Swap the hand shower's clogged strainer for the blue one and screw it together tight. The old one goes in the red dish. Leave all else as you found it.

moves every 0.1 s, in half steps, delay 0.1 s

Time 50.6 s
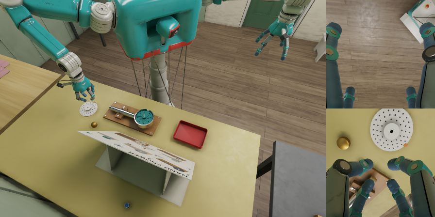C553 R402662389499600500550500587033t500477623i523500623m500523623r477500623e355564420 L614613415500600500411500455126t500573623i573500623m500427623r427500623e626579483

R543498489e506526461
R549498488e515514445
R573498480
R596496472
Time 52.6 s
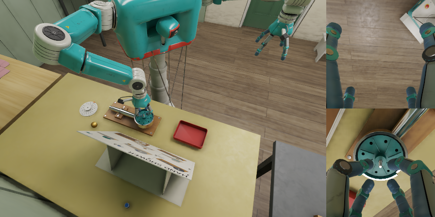C553 R470667370500600501550499587033t500477623i523500623m500523623r477500623e410572366 L614612415500600500411500455126t500573623i573500623m500427623r427500623e626579483

R498510501
R498524501
R498534501
R498538501t500505500i495500500m500495500r504500500
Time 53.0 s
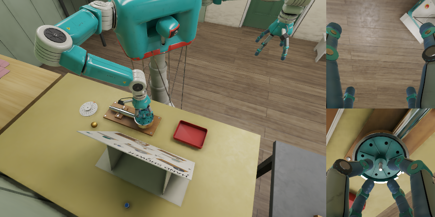C553 R470671370500600501550499587033t500477623i523500623m500523623r477500623e411575365 L614612415500600500411500455126t500573623i573500623m500427623r427500623e626579483

R498530501m500494500r505500500
R498518501t500506500i494500500m500494500r505500500
R499506503t500505500i494500500m500494500r505500500
Rt500505500i494500500m500494500r505500500
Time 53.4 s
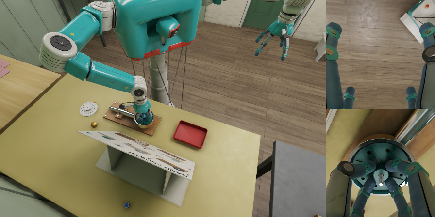C553 R470678370500600501550499587022t500483623i518500624m500518624r482500623e413578364 L614612415500600500411500455126t500573623i573500623m500427623r427500623e626579483

Ri494500500m500494500r505500500
Rt500503499i495500498m500495498r504500499
R501490502t500508495i488500493m500487493r511500494
R501482502t500513492i481500488m500481488r518500489
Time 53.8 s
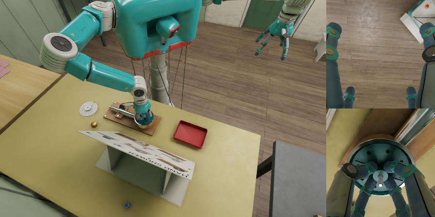C553 R470677370500600501550499587018t500484624i515500624m500516625r484500624e412578365 L614612415500600500411500455126t500573623i573500623m500427623r427500623e626579483

R498470501t500515491i479500487m500479487r520500488
R499460503t500514492i480500488m500480488r518500489e492472505
R499460503t500514493e494472506
R499468503t500513493r518500490e496480505
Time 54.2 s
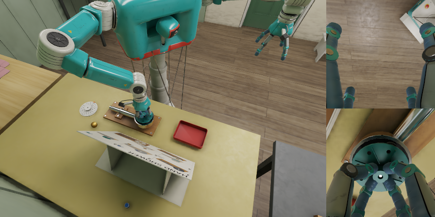C553 R470671370500600500550500587016t500485623i514500623m500515623r485500623e411573366 L614612415500600500411500455126t500573623i573500623m500427623r427500623e626579483

R498482501
hold
hold
hold
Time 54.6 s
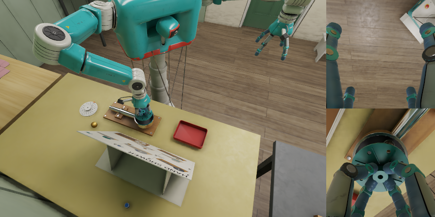C553 R470668370500600500550499587016t500485623i514500623m500514623r485500622e410572366 L614612415500600500411500455126t500573623i573500623m500427623r427500623e626579483

R497482502
R488468500
R464472499
R437486497
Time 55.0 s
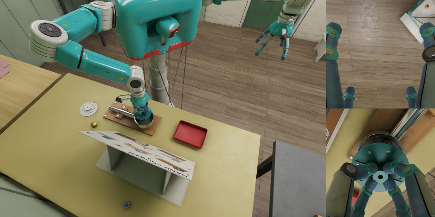C553 R466663370500600500550500587016t500485623i514500623m500514623r485500622e405569368 L614613415500600500411500455126t500573623i573500623m500427623r427500623e626579483

R411494495
R395498495
R388500495e408492553
R388500495
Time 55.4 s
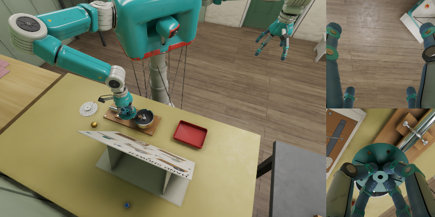C553 R445663368500600500550499587016t500485623i514500623m500514623r485500622e386567377 L614612415500600500411500455126t500573623i573500623m500427623r427500623e626579483

R390500494
R390502494
R390500494
R390500494
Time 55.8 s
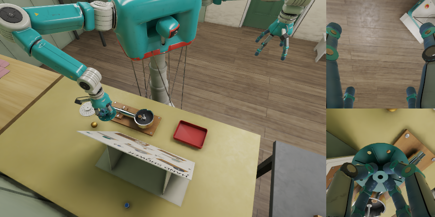C553 R420664366501600500550499587016t500485623i514500623m500514623r485500622e367567394 L614612415500600500411500455126t500573623i573500623m500427623r427500623e626579483

R390500494
R391500493
R391500493
R392504495
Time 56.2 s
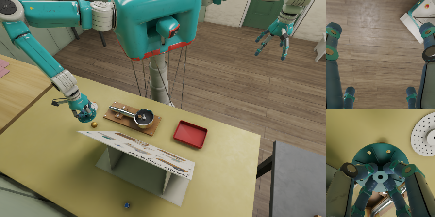C553 R396664365501600500550499587016t500485623i514500623m500514623r485500622e358567409 L614612415500600500411500455126t500573623i573500623m500427623r427500623e626579483

R404514494
R423532494499500503500
R447556495
R472574497
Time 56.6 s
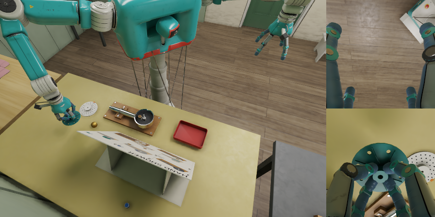C553 R379672363500600500550500587016t500485623i514500623m500514623r485500622e357568411 L614612415500600500411500455126t500573623i573500623m500427623r427500623e626579483

R489578498
R497572499
R498552501
R499530503e507520481
